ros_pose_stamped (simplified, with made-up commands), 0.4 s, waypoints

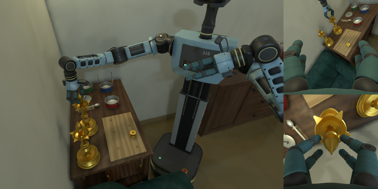R 533 -541 269, 1 1 -100, 90 44 1, 38, tips 18 -27 131, 19 27 131, -19 27 131, -19 -26 131. L 425 48 571, 19 -83 -53, -91 6 -42, 112, tips 19 66 131, 19 -66 131, -19 -66 131, -19 66 131. Base. Camera 980 155 867, -69 -40 -60, -52 86 2
right_pose: {position: {x: 0.5334, y: -0.5415, z: 0.2686}, orientation: {x: 0.530, y: 0.848, z: 0.007, w: 0.002}}
right_gripper: {position: 0.0382}
right_thumb: {thumb_x: 0.0184, thumb_y: -0.0271, thumb_z: 0.1311}
right_index: {index_x: 0.0186, index_y: 0.0273, index_z: 0.1310}
right_middle: {middle_x: -0.0186, middle_y: 0.0266, middle_z: 0.1310}
right_ring: {ring_x: -0.0186, ring_y: -0.0265, ring_z: 0.1311}
left_pose: {position: {x: 0.4252, y: 0.0479, z: 0.5708}, orientation: {x: 0.524, y: -0.700, z: 0.445, w: 0.195}}
left_gripper: {position: 0.1117}
left_thumb: {thumb_x: 0.0186, thumb_y: 0.0661, thumb_z: 0.1310}
left_index: {index_x: 0.0186, index_y: -0.0662, index_z: 0.1310}
left_middle: {middle_x: -0.0186, middle_y: -0.0662, middle_z: 0.1310}
left_ring: {ring_x: -0.0186, ring_y: 0.0662, ring_z: 0.1310}
base: {forward: 0.0000, left: 0.0000, turn_left: 0.000}

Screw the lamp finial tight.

right_pose: {position: {x: 0.5440, y: -0.5281, z: 0.2646}, orientation: {x: 0.057, y: 0.998, z: 0.003, w: 0.001}}
right_gripper: {position: 0.0379}
right_thumb: {thumb_x: 0.0184, thumb_y: -0.0276, thumb_z: 0.1314}
right_index: {index_x: 0.0186, index_y: 0.0270, index_z: 0.1310}
right_middle: {middle_x: -0.0186, middle_y: 0.0269, middle_z: 0.1311}
right_ring: {ring_x: -0.0186, ring_y: -0.0268, ring_z: 0.1311}
left_pose: {position: {x: 0.4254, y: 0.0478, z: 0.5708}, orientation: {x: 0.523, y: -0.700, z: 0.446, w: 0.195}}
base: {forward: 0.0005, left: -0.0006, turn_left: 0.000}
